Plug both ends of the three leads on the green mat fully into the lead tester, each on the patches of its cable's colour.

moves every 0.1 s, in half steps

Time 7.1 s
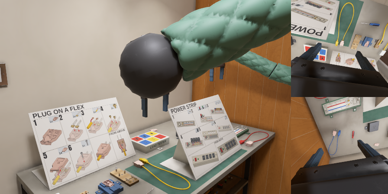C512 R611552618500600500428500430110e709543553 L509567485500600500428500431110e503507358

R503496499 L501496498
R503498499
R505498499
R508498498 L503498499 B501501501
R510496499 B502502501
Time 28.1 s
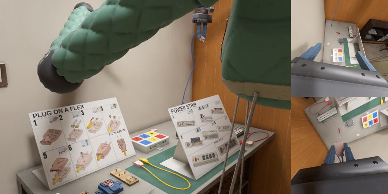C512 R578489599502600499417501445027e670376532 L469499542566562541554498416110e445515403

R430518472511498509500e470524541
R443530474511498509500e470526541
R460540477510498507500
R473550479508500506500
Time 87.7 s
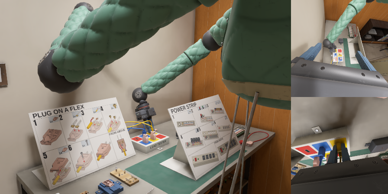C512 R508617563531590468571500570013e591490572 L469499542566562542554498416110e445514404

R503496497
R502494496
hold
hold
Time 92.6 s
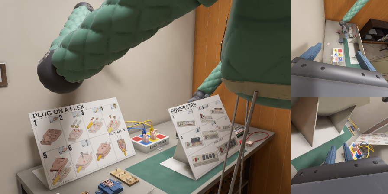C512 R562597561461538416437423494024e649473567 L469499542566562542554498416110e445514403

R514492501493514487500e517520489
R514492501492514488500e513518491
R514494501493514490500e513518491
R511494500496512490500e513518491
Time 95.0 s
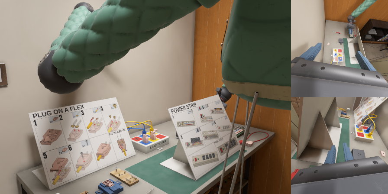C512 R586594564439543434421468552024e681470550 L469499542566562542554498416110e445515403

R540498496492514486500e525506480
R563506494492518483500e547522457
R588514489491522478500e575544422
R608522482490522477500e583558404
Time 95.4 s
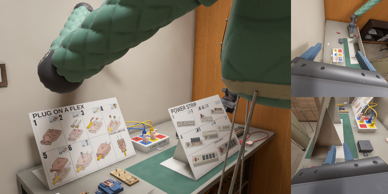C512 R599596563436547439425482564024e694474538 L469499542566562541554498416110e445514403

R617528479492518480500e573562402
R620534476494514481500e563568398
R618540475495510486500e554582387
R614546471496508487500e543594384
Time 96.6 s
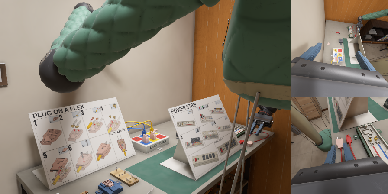C512 R644616552438556444433500574024e715509487 L469499542566562541554498416110e445514403

hold
L502496496
hold
hold
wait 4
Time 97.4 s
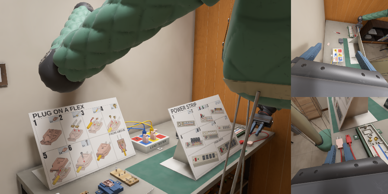C512 R644616552438556444433500574024e715510486 L469499542566562541554498416110e445514403

R492508488500500500511
R482518478
R476528471
R473532471501498501500
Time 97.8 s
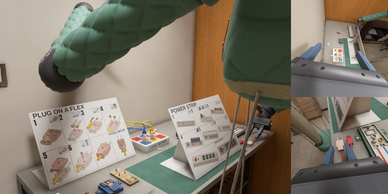C512 R641620548438555444433500574035e714513485 L469499542566562542554498416110e445514403

R476530474
R478526477
R484516482
R491508487
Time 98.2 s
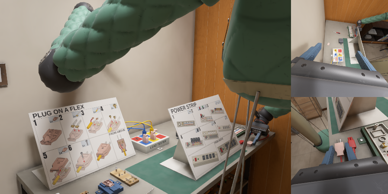C512 R636626544438555444432500574035e712517484 L469499542566562541554498416110e445514403

R497502494
R500500497
hold
hold
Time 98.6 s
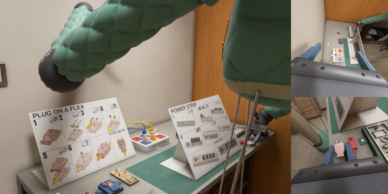C512 R636627543438555444432500574035e712518483 L469499542566562542554498416110e445514403

R501496499500500500465
hold
hold
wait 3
R500496497
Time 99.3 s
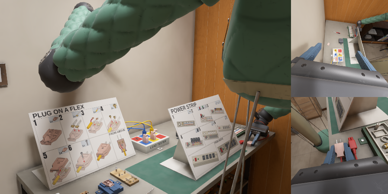C512 R636627543438555444432500574027e712517484 L469499542566562542554498416110e445514403

R500488497
R500476497
R500454497
R499432499e513486485
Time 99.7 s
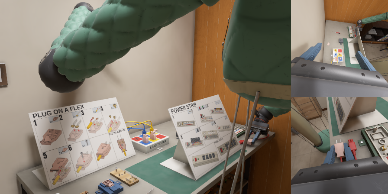C512 R636622543439555444432500574027e713515483 L469499542566562541554498416110e445514403

R496406504500502500500e510508455
R494388508500504500500e501536431
R492376512499506501500e487556425
R491368517499508501500e491538449
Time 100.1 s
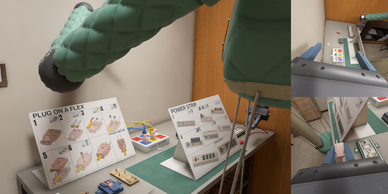C512 R635600546437556446434500575027e715519469 L469499542566562542554498416110e445514403

R488362522499508501500e494516476
R486360526497508503500e493514490
R483358529497510503500e497504503
R483358529500510503500
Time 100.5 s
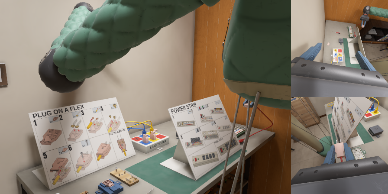C512 R632572551434555449440500580027e716520463 L469499542566562541554498416110e445514403

R483350529500510503500
R483352529497508503500e506478536
R483356529497508503500e484514536
R485360528500506503500e483516540
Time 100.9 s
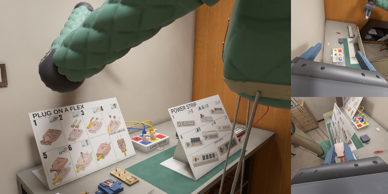C512 R629546557431555453444500583027e717517467 L469499542566562542554498416110e445514403

R488362525500506503500
R488368522
R491376517
R493384510
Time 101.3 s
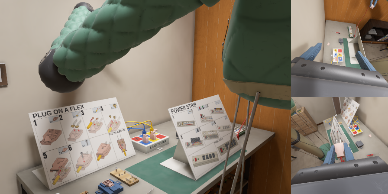C512 R626515563429554455447500585027e718512475 L469499542566562541554498416110e445514403

R496394504499496501500
R496402501499494501500
R486412502500490500500
R467426506503486497500e483474576
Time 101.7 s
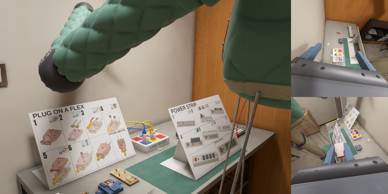C512 R624495565431554452443500582027e718505484 L469499542566562542554498416110e445514403

R437438515506484492500e456500603
R413448523509484489500e447490622
R391458532513482485500
R374464537516478482500
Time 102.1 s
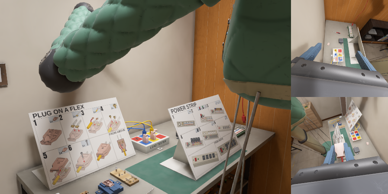C512 R607484570442562448434500575027e710501507 L469499542566562541554498416110e445514403

R368476540519478482500
R365484543522478482500
R369492544525478483500e416402633
R371496546528478480500e406390628
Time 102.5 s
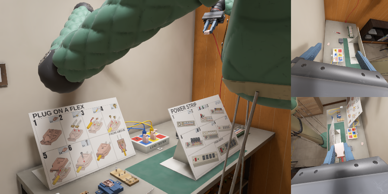C512 R579481580460577450422500562027e695483535 L469499542566562541554498416110e445514403

R381506545529478481500e407392611
R391512541530478483500e401406597
R402520536530478483500e403428581
R415522532532478484500e410438567
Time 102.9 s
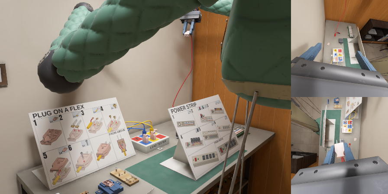C512 R554484589480590462412501548027e676465554 L469499542566562541554498416110e445514403

R434528526532480487500e424444551
R447534519530480488500
R464540511527482491500
R474546507523484492500
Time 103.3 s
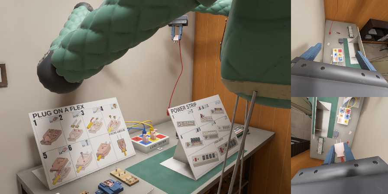C512 R542492595493598480406500535027e665456562 L469499542566562541554498416110e445514403

R486552502519488494500
R493556501517490495500
R499564499513492496500
R500568494508494500500
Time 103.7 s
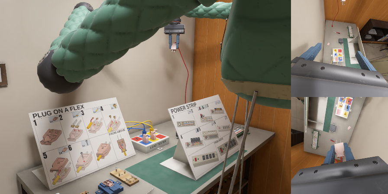C512 R540505596498600491404500527027e663455563 L469499542566562542554498416110e445514403

R495580483506496503500
R486592470505492509500
R473600456509484516500e490504504
R468600451512476525500e500518500 Le506496516
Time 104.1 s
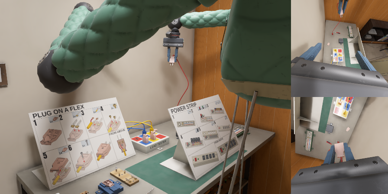C512 R536524591493600495402494521027e663457563 L469499542566562542554498416110e445515403

R467598446517466533500e509530492
R470584446523456539500
R478572450525452539500
R483562453528448539500
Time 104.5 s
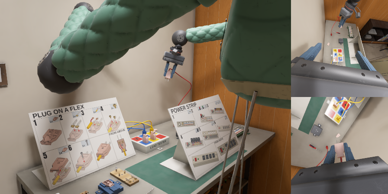C512 R530542582472596503404472495027e671467558 L469499542566562541554498416110e445515403

R489550461530448535500e535548470
R491544464531446534500e534556466
R491538467530446532500e527546470
R494536467530446529500e519524480
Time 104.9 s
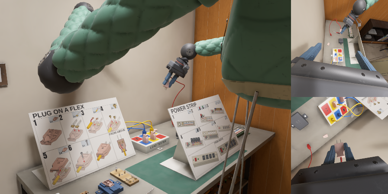C512 R528553574447584507424456453027e680480549 L469499542566562542554498416110e445515403

R497532473530446527500
R498534472530444524500
R498526474530448521500
R500524476528452518500
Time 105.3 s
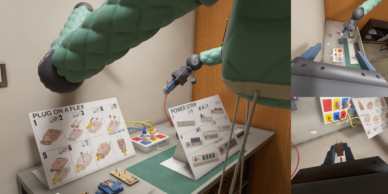C512 R527561569431572499457458420027e683480546 L469499542566562542555498416110e445514403

R498524477525452515500
R498524477525452512500
R498524477526452511500
R498528474528448510500
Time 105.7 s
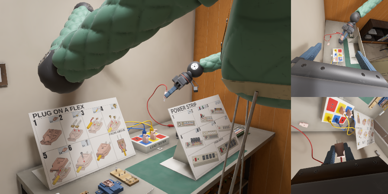C512 R526568565426566485497475403027e681482547 L469499542566562541554498416110e445514403

R497532470531442507500
R493540469531440504500
R491544470530440500500
R488550473526446493500e444566511
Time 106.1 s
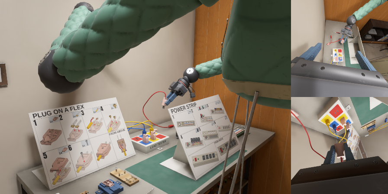C512 R525575560432567471533493406027e676493547 L469499542566562542554498416110e445514403

R487552474522454488500e445588496
R486558473518460487500e446610479
R484576474515466484500e434612479
R481592474513472482500e425598487
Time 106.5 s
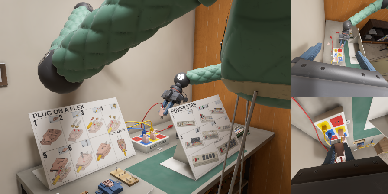C512 R521591554451578461564502423027e666511545 L469499542566562541554498416110e445514403

R487586482509482486500
R495566491505492493500
R502546496
R502528496501500499500
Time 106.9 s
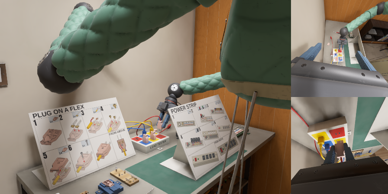C512 R519606552460582460570500429027e658522543 L469499542566562541554498416110e445515403

R503516497
R500510497
hold
hold
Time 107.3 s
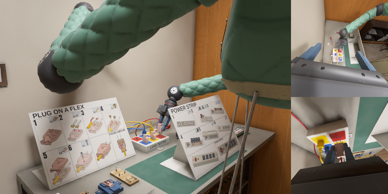C512 R519609552460583460570500429027e657524542 L469499542566562542554498416110e445515403

hold
hold
R503496497
hold
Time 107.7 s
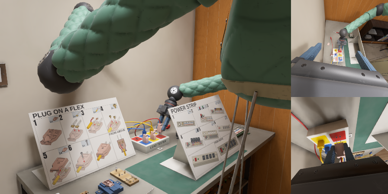C512 R519609552460583460570500429027e657523542 L469499542566562541554498416110e445515403

R503496497
R504496499
hold
hold
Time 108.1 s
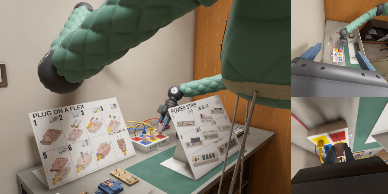C512 R519609552460583460570500429027e657523542 L469499542566562542554498416110e445515403

hold
R502500496
hold
R500500497
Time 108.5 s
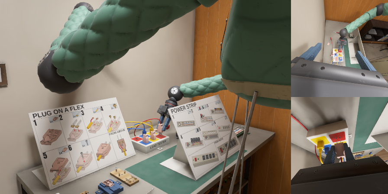C512 R519610552460583460570500429027e657523542 L469499542566562541554498416110e445515403

hold
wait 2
R503496497
hold
Re485492514
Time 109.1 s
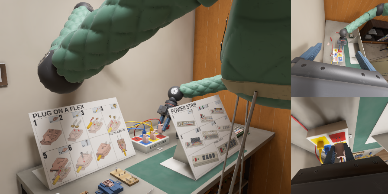C512 R519610552460583460570500429027e657523542 L469499542566562542554498416110e445515403

R500496497e480470532
Re477462537
Re477464534
Re481478523
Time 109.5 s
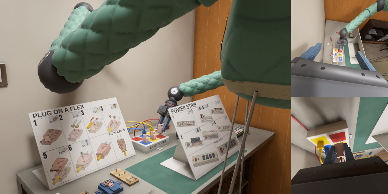C512 R519610552460583461570500429027e655514549 L469499542566562541554498416110e445514403

hold
hold
hold
R501502499
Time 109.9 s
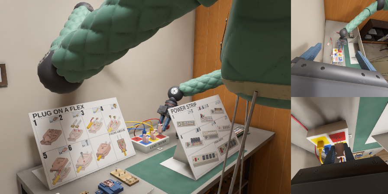C512 R519610552460583460570500429027e655512550 L469499542566562542554498416110e445515403

R501508499503498500500
R501512499
R501510499
R503512497500498500500
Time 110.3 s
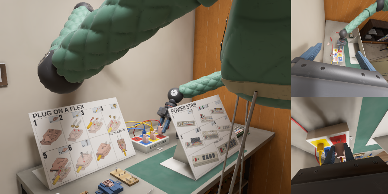C512 R519612552460583461571501430027e654514550 L469499542566562541554498416110e445515403

R503514497
R503514497501500499500
R503506497
hold
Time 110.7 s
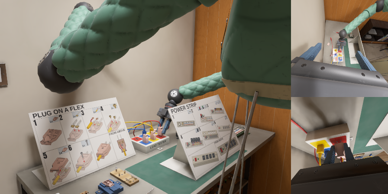C512 R519614552460583460571501430027e654515549 L469499542566562542554498416110e445514403

hold
R503516497
R503526497
R503532497
R503532497
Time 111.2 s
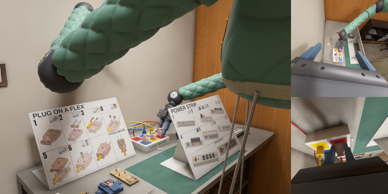C512 R519615552460582459572500430027e653517548 L469498542566562542554498416110e445514403

R503534497
R503524497
R503516497
R503508497
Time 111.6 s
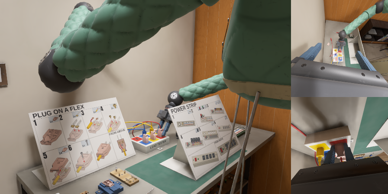C512 R519616552460582460571500430027e653518548 L469499542566562542554498416110e446514404

R503502497
R503496497
hold
hold
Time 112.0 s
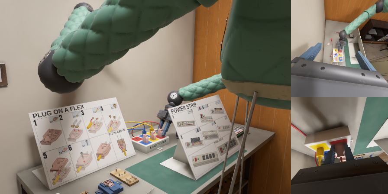C512 R519616552461583460571500430027e653517548 L469499543566562541554498416110e445514403

hold
hold
hold
R503496497501500499511
